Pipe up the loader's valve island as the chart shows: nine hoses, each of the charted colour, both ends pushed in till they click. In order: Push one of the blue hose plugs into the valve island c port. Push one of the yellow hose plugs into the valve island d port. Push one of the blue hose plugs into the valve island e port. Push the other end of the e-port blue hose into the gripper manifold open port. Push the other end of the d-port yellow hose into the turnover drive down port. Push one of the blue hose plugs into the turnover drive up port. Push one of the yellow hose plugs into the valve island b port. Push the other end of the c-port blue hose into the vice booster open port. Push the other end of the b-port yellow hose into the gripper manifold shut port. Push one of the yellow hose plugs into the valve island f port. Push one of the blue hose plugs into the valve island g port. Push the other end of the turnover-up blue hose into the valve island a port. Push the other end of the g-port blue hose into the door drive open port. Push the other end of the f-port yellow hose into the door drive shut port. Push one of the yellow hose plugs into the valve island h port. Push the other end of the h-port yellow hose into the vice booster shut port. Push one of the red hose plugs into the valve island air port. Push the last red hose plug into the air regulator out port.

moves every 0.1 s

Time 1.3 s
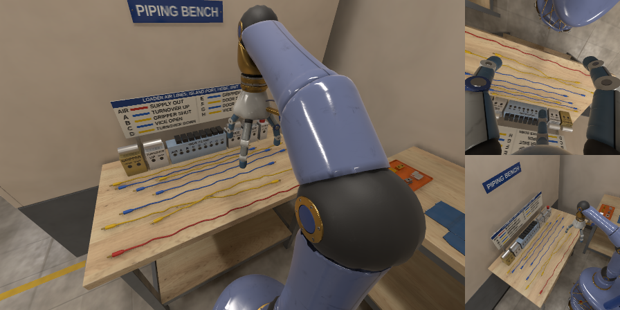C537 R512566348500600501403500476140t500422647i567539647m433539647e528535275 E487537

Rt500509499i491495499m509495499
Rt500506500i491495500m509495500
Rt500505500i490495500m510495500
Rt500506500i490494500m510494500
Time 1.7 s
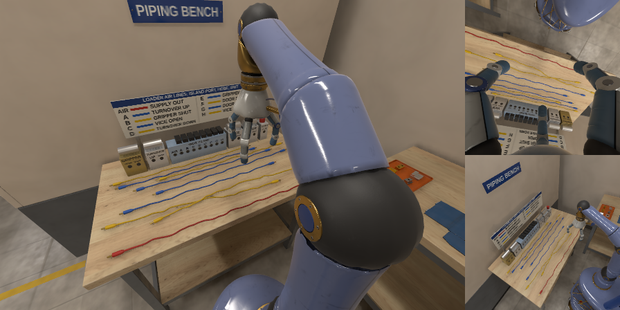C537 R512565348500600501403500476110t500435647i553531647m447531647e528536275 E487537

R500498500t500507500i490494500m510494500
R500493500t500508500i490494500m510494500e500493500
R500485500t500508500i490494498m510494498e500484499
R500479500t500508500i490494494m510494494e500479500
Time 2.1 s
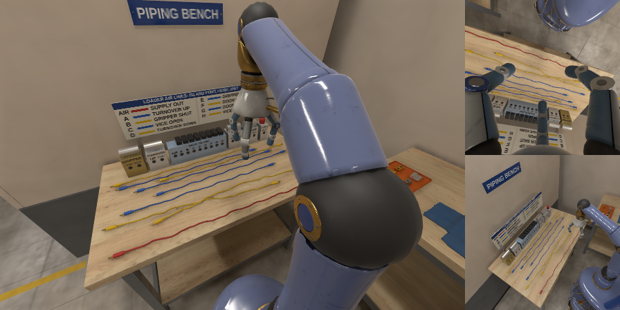C537 R512565348500600501403500476084t500444647i541524646m459524646e528536275 E487537

R500474500t500508500i490494490m510494490e499479502
R500474500t500508500i489494488m511494488e499479502
R500477500t500511495i490494491m510494491e500479501
R501480500t500512491i490494496m510494496e500480500
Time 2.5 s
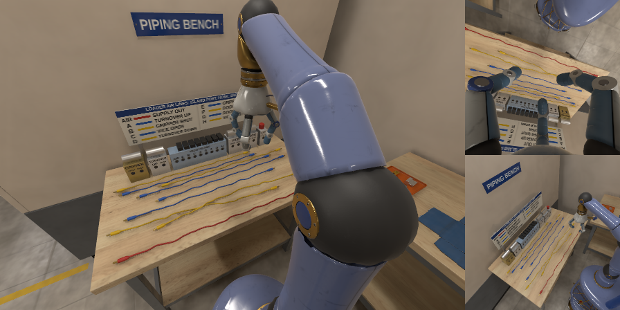C537 R512563348500600501403500476056t500455646i527516634m473516634e528536276 E487537

R501480500t500511489i491495499m509495499e500480500
R500481500t500512491i495497500m505497500e500480500
R500481500t500510495i496498500m504498500e500480500
R500481500t500508498e500480499
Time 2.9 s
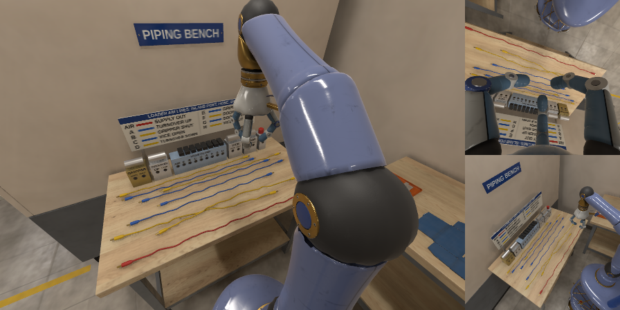C537 R513563348500600501403500476033t500471634i519511633m481511633e528536276 E487537

R500486500t500505499e501480497
R500494500t500504499e501487497
Rt500503499
Rt500504499i497498498m503498498
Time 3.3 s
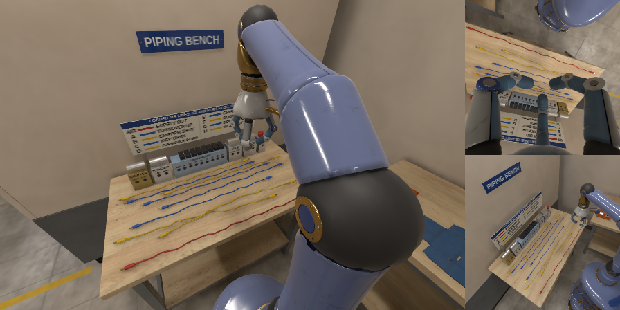C537 R513566348500600501403500476027t500477633i518510633m482510633e528536275 E487537

Rt500502500i499500500m501500500
Rt500501500i498499499m502499499
Rt500503498i496497497m504497497 E500501
Rt500506497i492495495m508495495 E501515
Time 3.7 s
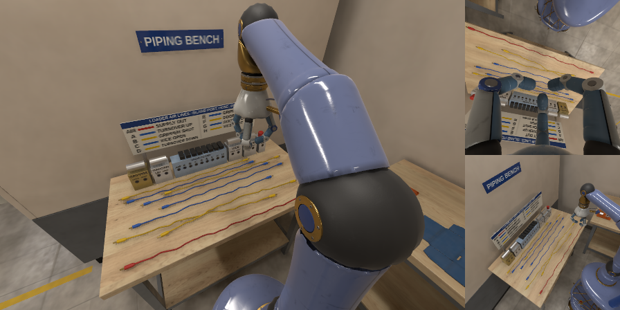C537 R513565348500600501403500476019t500481631i514508631m486508631e528535275 E487538

E504538
Rt500504499 E506556
Rt500503500 E506557
Rt500502500
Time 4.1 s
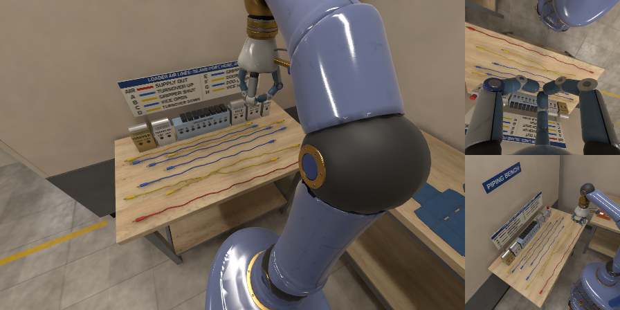C549 R515561350500600501402500478007t500486630i509505627m491505627e529531277 E488550

hold
hold
Ri500500501m500500501
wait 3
Rt500497503i506503504m494503504
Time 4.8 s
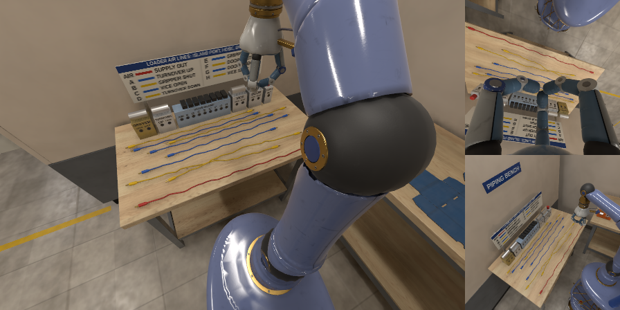C552 R516560351500600501402500479006t500487630i509505628m491505628e529530277 E488552

Rt500493503i509505504m491505504
hold
hold
Rt500499500
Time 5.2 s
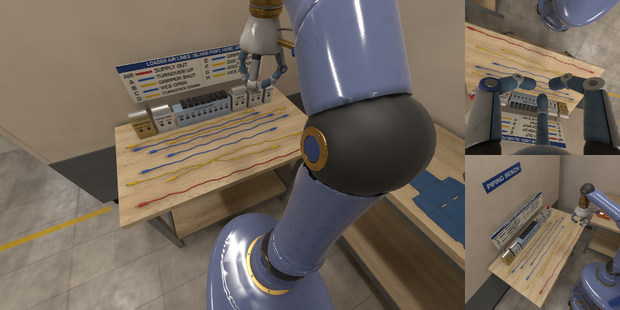C552 R516560351500600501402500479024t500480633i517510632m483510632e529530277 E488552

B502501501
B508503506
B516507513
B525511519
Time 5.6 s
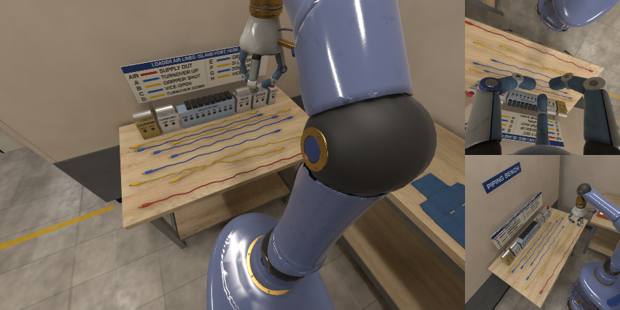C552 R516560351500600501402500479024t500480632i518510632m482510632e530530276 E488552

B532514525
B537516529
B540518532
B541519533
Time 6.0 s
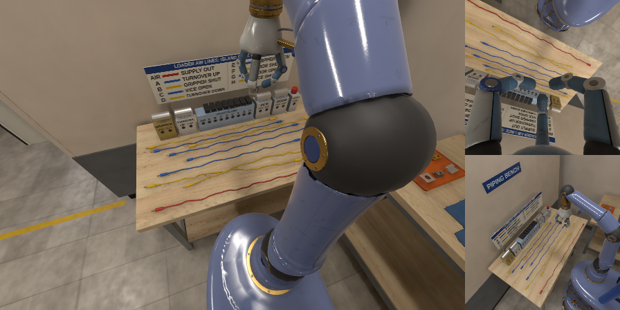C552 R516560351500600501402500479024t500480632i518510632m482510632e531530275 E488552

B541518532
B538517530
B532514525
B526511520
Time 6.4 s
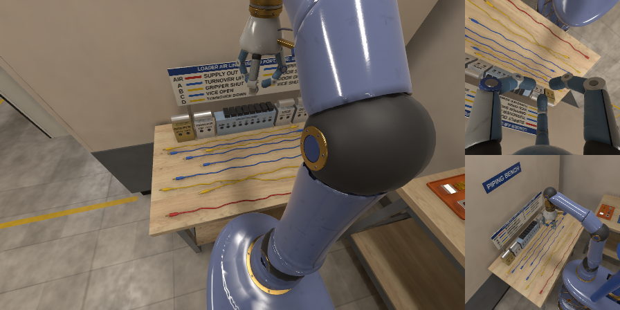C552 R516560351500600501402501479024t500480632i518510632m482510632e530530276 E488552

B518508514
B509504506
hold
hold
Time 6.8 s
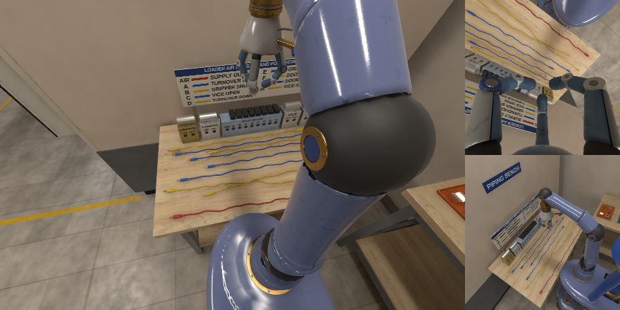C552 R516560351500600501402500479024t500480632i518510632m482510632e529530278 E488552

hold
R499500501
hold
hold
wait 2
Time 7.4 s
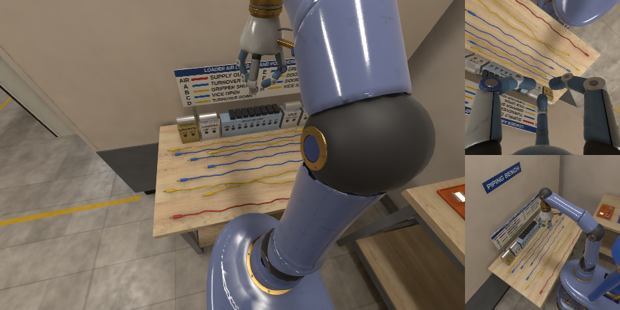C552 R516560351500600501402500479024t500480632i518510632m482510632e529530277 E488552

R501501501500501499500
R502503504501504498500
R503507508502507496500
R505510511503510495500
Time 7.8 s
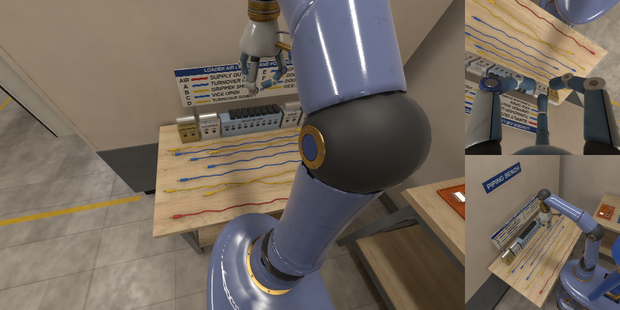C552 R517562353505600503401505486024t500480632i518510632m482510632e529530278 E488552

R507512514504513493500
R509514517505516491500
R509516520507518490500
R510517522509519489500
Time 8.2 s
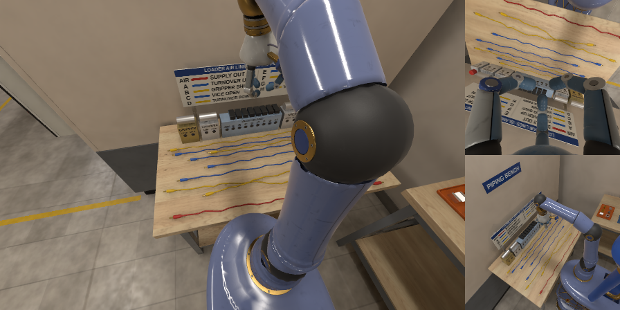C552 R521569361519598508402518513024t500480632i518510632m482510632e528531280 E488552

R511518525512520488500
R511519528515521487500
R511518530518521487500
R509517533521520488500
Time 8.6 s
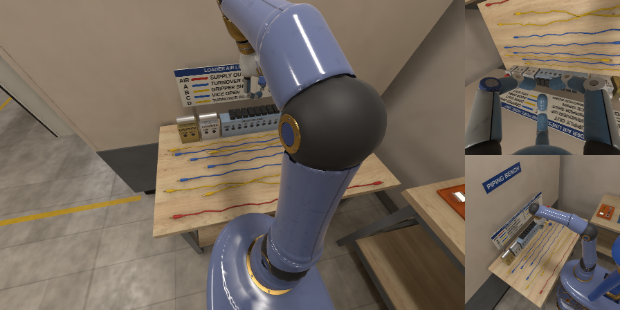C552 R527576374541589520416528547024t500480632i518510632m482510632e525532284 E488552

R505517535525518490500
R500517536527514491500
R494516537529511493500
R487517538531507496500
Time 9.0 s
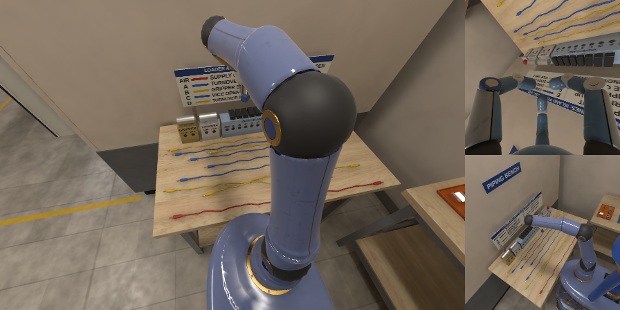C552 R526583391557571542432512572024t500480632i518510632m482510632e521533289 E488552

R478518537531502500500
R469521535530498505500e492504509
R459525531528494510500e492504510
R451530525524490514500e490504509
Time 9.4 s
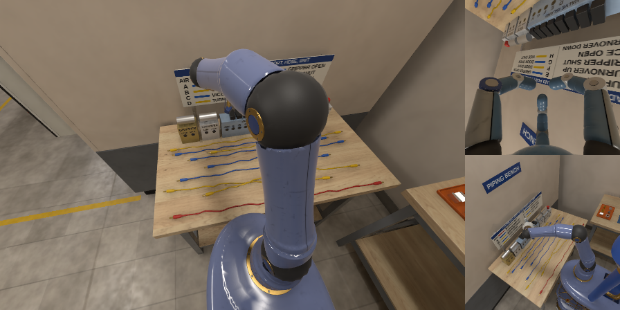C552 R514591405552553567431480569024t500480632i518510632m482510632e517535294 E488552

R450535519519492521500e489506510
R457539516514498530500
R463541515511502536500
R466542511507504537500
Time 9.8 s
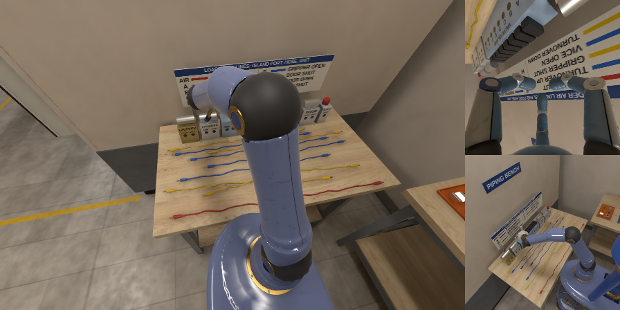C552 R492610414525552581451434557024t500480632i518510632m482510632e511538300 E488552

R467543506503505537500
R468544501499506537500
R469545497495507536500
R469545493492508535500
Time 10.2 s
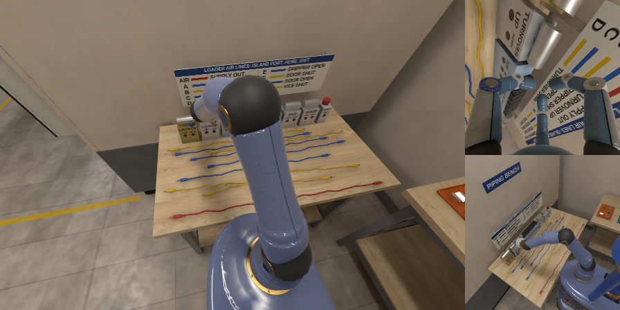C552 R477629415503562578497422562024t500480632i518510632m482510632e507543306 E488552

R463546488489505533500
R455548480484502532500e488512513
R450540474482495527500e488511510
R451516476485483518500
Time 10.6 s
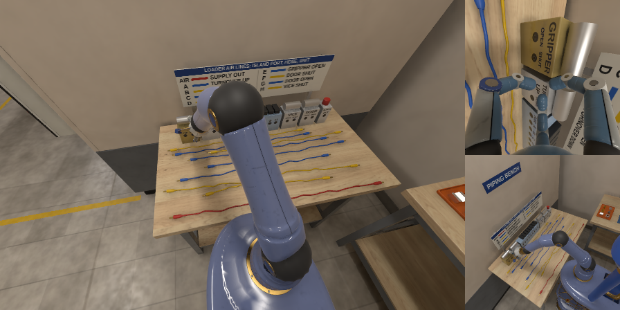C552 R456648405473573562524443578024t500480632i518510632m482510632e502548312 E488552

R460498478489476511500e498501500
R469491477491475506500e503499500
R478492475491477503500e501499499
R485494474490479501500e499499498
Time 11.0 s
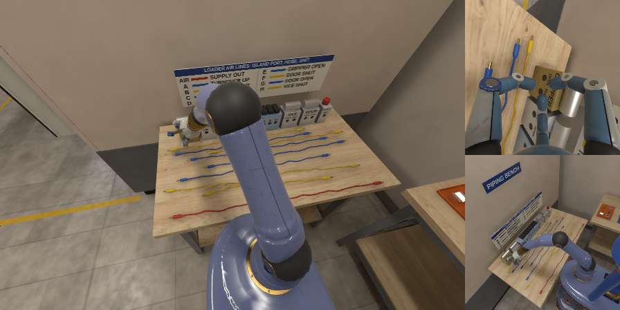C552 R443645394450578538499456590024t500480632i518510632m482510632e501548311 E488552

R491495474491482500500
R497496477492485499500
R502495482492490499500
R510493492492497498500
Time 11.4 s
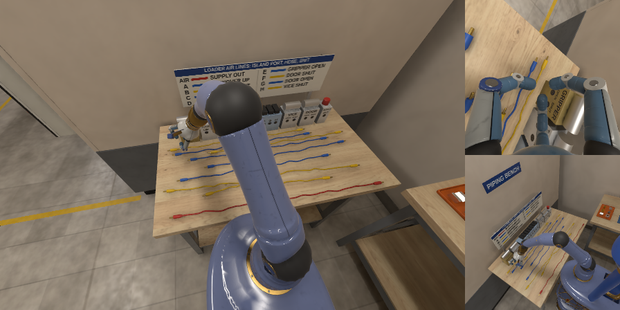C552 R443644385446582519482467593024t500480632i518510632m482510632e501547310 E488552

R515491500494502498500
R513492501495503499500
R507495501497502500500
R503498501
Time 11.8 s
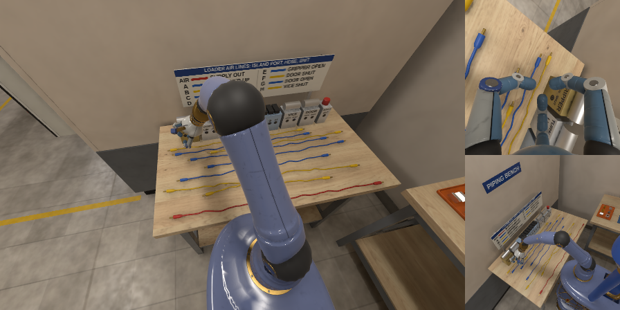C552 R447641385448584516485473595024t500480632i518510632m482510632e502546309 E488552

hold
hold
R499514506
R498529511
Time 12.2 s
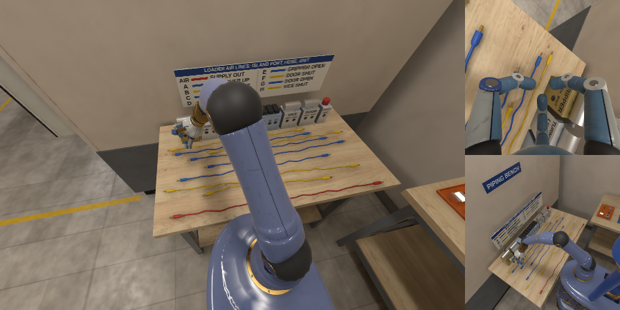C552 R447643386448584516485473595024t500480632i518510632m482510632e501548311 E488552

R497535514
R497531512
R499519507
R500506502500501500500
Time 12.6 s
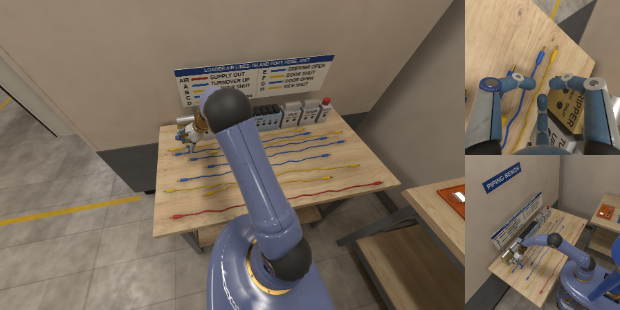C552 R446656391448584515485473595024t500480632i518510632m482510632e498555319 E488552

hold
hold
R487507500500488495500
R474516500500476490500
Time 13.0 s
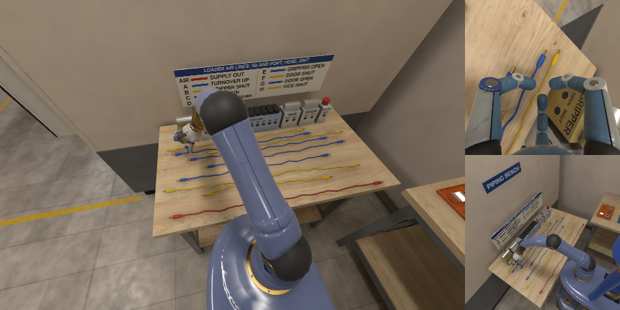C552 R443657391449585512477474594024t500480632i518510632m482510632e495557320 E488552

R468525500500473488500
R470530499500474488500
R478533499500479491500
R486531499500486494500
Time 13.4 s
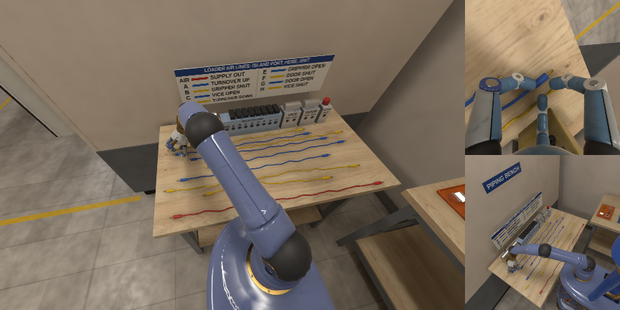C552 R432672390465594494438482577024t500480632i518510632m482510632e484575326 E488552

R495518495
R501505490501499500500
R503500488
R502500489500499501500
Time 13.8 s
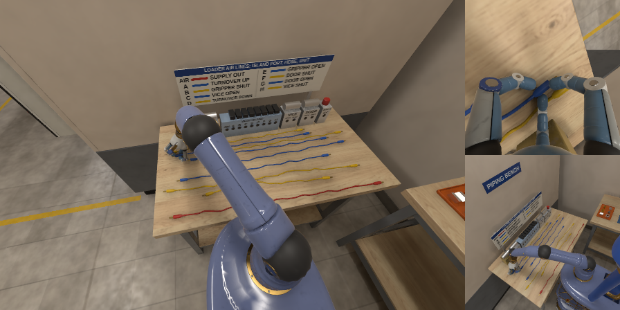C552 R431675387467594493436482574025t500480632i518510632m482510632e481577326 E488552

R501500494498497506500m501500500
R501500499496494512500m501499500
R502500502495493514500
R501500502496493514500
